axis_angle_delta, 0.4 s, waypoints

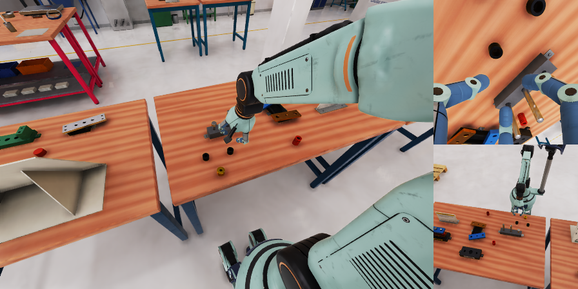R 400 -17 141, 32 -2 -95, 93 17 32, 46, tips 0 -31 146, 27 15 147, -27 16 147. Base. Head -20 52. Camera 46 184 575, 58 -21 -78, -35 -94 0

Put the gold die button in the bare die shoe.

position: -7.4 8.1 -8.3; rotation: -0.14 0.26 0.96 23.1; gripper: 4.6; thumb: 0.0 0.0 0.0; index: 0.0 0.0 0.0; middle: 0.0 0.0 0.0
